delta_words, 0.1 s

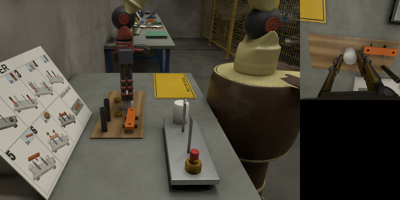R -91 336 825, 0 100 0, 14 0 -99, 47. Camera 410, 0 41 91, 100 0 0

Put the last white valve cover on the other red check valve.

R up 6 tipaway 0 close 10
